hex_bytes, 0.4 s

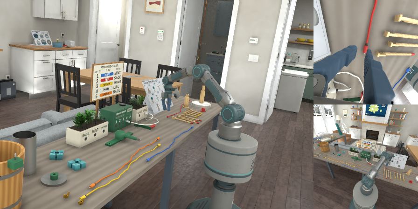R 173 676 2453, 12 98 -14, 79 -18 -58, 24. Base. Camera 743, 3 25 97, 99 -11 0

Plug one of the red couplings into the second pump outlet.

83A81F8F271F7F5741BA9800800800
